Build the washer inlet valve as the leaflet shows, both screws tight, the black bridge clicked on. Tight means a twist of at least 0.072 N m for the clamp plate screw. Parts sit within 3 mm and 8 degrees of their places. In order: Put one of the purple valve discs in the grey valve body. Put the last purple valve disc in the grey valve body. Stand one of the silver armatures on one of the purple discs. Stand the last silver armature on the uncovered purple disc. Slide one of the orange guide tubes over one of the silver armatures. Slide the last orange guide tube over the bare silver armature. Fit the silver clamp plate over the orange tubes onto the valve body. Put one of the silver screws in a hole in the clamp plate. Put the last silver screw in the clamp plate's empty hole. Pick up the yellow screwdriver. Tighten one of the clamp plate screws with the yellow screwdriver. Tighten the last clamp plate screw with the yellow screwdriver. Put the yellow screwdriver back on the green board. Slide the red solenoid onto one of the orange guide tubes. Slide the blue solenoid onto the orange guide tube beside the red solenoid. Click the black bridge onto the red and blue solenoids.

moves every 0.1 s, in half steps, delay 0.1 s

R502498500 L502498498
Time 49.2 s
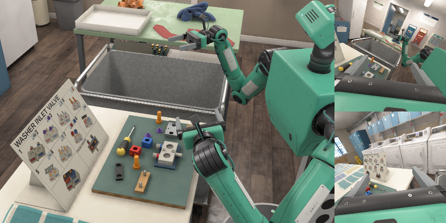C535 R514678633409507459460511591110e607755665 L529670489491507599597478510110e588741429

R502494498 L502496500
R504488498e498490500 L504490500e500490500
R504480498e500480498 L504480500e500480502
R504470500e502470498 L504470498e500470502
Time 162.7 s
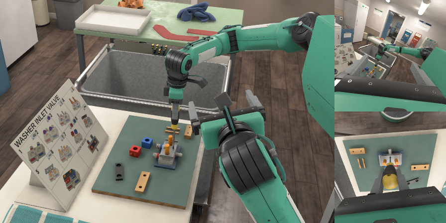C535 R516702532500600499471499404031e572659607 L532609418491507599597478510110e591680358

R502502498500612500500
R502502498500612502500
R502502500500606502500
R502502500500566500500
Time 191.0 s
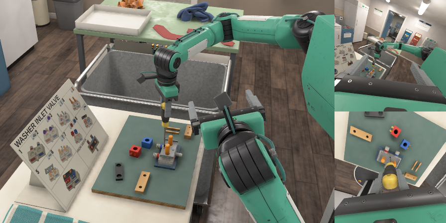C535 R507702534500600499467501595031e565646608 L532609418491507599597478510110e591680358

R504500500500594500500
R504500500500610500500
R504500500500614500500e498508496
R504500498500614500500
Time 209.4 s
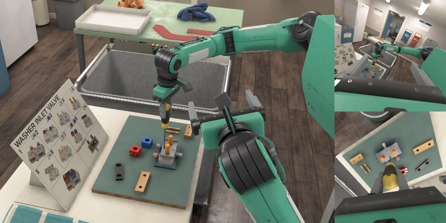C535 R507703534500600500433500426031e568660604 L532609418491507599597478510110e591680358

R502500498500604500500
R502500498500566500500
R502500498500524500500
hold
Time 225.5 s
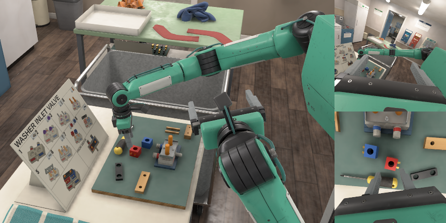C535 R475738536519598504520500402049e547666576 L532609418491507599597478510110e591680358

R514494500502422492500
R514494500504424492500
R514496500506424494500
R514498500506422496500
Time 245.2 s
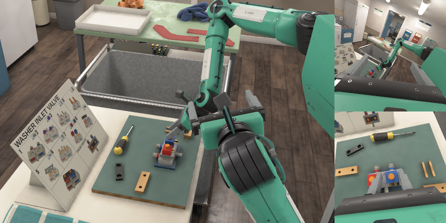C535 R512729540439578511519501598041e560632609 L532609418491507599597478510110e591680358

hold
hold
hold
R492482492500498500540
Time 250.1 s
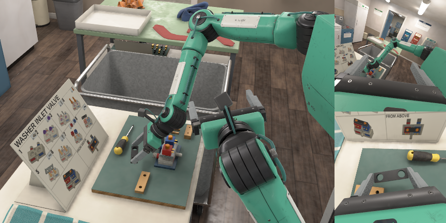C535 R483733519436577497497501600085e545635593 L532609418491507599597478510110e591680358

R580458542500518500500e532480542
R584464544500518500500
R586474546502520498500
R582488544502518498500
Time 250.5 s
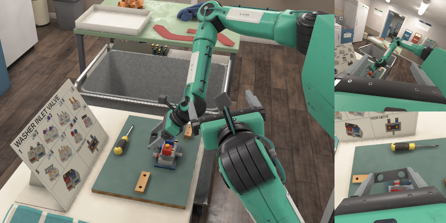C535 R500725528436577506511501599085e553632603 L532609418491507599597478510110e591680358

R558508530500512500500
R532526514
R512522504
R504510500
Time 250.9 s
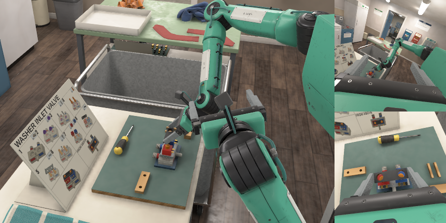C535 R511727534437577511518501598085e556634605 L532609418491507599597478510110e591680358

hold
R504498500
hold
hold
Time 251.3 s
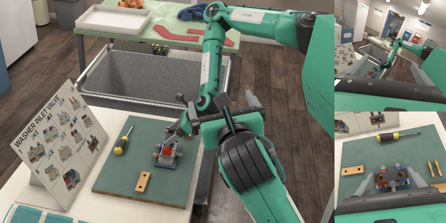C535 R511728534437577511518501598085e556634605 L532609418491507599597478510110e591680358

hold
hold
R500498498
hold
hold
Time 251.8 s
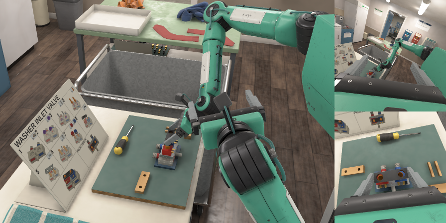C535 R511728534437577511518501598085e556634605 L532609418491507599597478510110e591680358

hold
R502504496500502500500
R502510496
R502512496
R502512498
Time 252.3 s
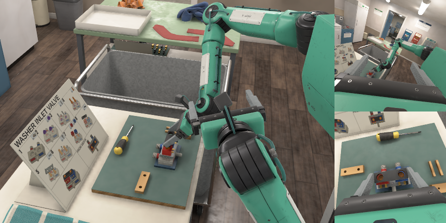C535 R510730533437577512519501598085e555635604 L532609418491507599597478510110e591680358

R502514498
R502514500
R502508500
hold
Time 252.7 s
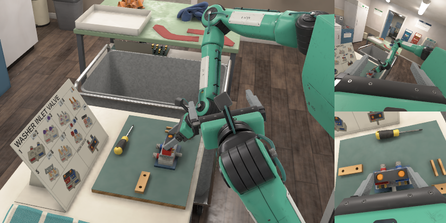C535 R510733533437577511519501598085e555637603 L532609418491507599597478510110e591680358

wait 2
R502506500
R502510500
R502514500
R502516500
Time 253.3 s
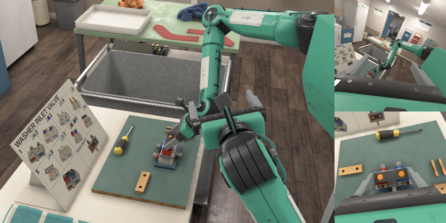C535 R510733533437576512519501598085e555637603 L532609418491507599597478510110e591680358

R502520500
R502524500e486504486
R502526500e488508486
R502530500
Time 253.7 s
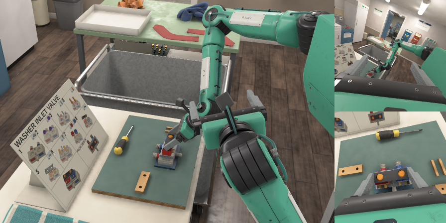C535 R511733533436576512519501598085e554637602 L532609418491507599597478510110e591680358

hold
hold
R504514500
R504502498
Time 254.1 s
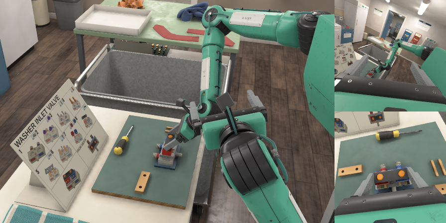C535 R511733533435575512519501598085e554637602 L532609418491507599597478510110e591680358

R504498498
R504496498
hold
hold
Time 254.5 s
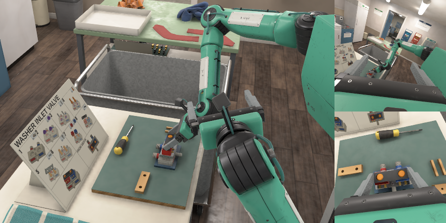C535 R510733533437577512519501598085e554637603 L531609418491507599597478510110e591680358

hold
hold
R506498498500500498525
R506500498
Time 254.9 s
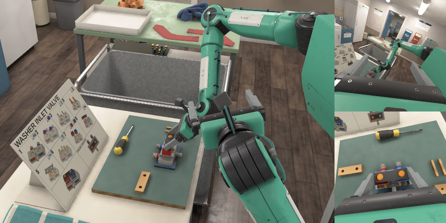C535 R511733533437577512519501598097e554637603 L532609418491507599597478510110e591680358

hold
R502496500
R500478500
R502456502
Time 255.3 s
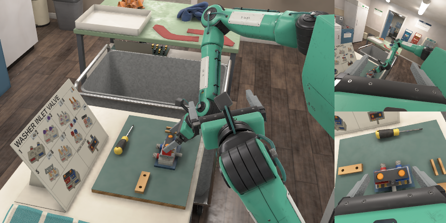C535 R511731533438577512519501598110e555636603 L532609418491507599597478510110e591680358

R502432510
R502418520
R504422542
R504434564e570456556
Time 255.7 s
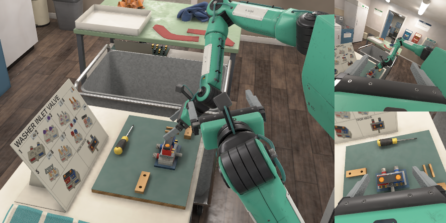C535 R511716538438577512519500598110e563628612 L532609418491507599597478510110e591680358

R504448578e580460554
R506460580
R506474568
R504482548
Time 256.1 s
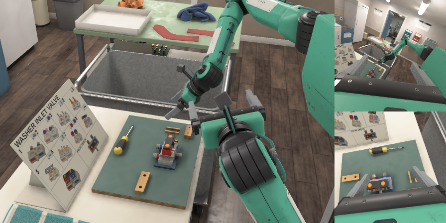C535 R511707555438577512519500598110e581621623 L532609418491507599597478510110e591680358

R502490526
R500496510
hold
hold
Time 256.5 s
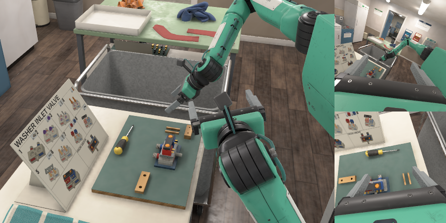C535 R511706558437577512519500598110e586620625 L531609418491507599597478510110e591680358

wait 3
R504498498
hold
R504498500
hold
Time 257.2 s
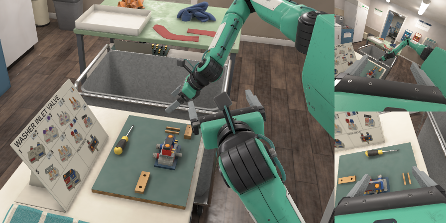C535 R511706558437577512519500598110e586620625 L532609418491507599597478510110e591680358

hold
hold
hold
hold
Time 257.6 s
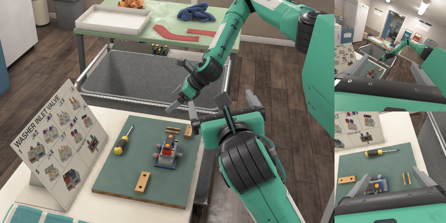C535 R511706558437577512519500598110e586620625 L532609418491507599597478510110e591680358

hold
hold
hold
hold
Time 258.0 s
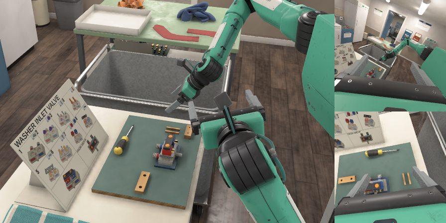C535 R511706558437577512519500598110e586620625 L532609418491507599597478510110e591680358

done
